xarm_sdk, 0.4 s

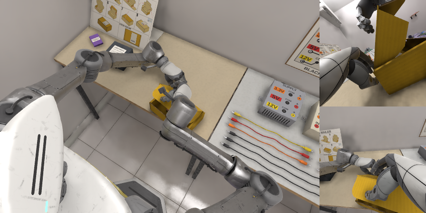R 547 40 979, 6 64 -77, 98 -17 -7, 59, tips 13 14 134, 25 87 135, 7 89 135, -11 89 131. L 655 45 842, -16 -51 -84, 13 84 -53, 20, tips 16 -32 134, 26 -68 135, 7 -69 135, -11 -43 71. Base. Camera 122 -209 1751, 40 28 -88, 55 -84 -2
right.set_servo_cartesian([547.0, 40.2, 979.0, -175.1, -39.8, 76.8])
right.set_gripper_position(480)
right.move_thumb(12.5, 13.5, 134.0)
right.move_index(24.5, 87.4, 135.2)
right.move_middle(6.6, 89.2, 135.3)
right.move_ring(-11.3, 89.3, 131.3)
left.set_servo_cartesian([655.5, 45.3, 842.1, -147.8, -4.0, 168.9])
left.set_gripper_position(164)
left.move_thumb(15.5, -32.4, 134.4)
left.move_index(25.8, -68.4, 135.4)
left.move_middle(7.0, -68.8, 135.1)
left.move_ring(-10.8, -43.4, 70.9)
base.move(0.0, 0.0, 0.0)

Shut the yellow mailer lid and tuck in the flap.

right.set_servo_cartesian([544.9, 40.5, 962.5, -192.8, -39.3, 88.2])
right.set_gripper_position(399)
right.move_thumb(12.8, 15.6, 133.6)
right.move_index(25.3, 85.3, 135.0)
right.move_middle(6.6, 85.0, 135.1)
right.move_ring(-11.3, 85.4, 131.3)
left.set_servo_cartesian([655.7, 45.2, 841.7, -147.8, -4.0, 168.9])
left.set_gripper_position(166)
left.move_thumb(15.4, -31.6, 133.7)
left.move_middle(7.0, -68.7, 135.1)
left.move_ring(-10.8, -43.7, 70.8)
base.move(0.0, -0.1, 0.0)
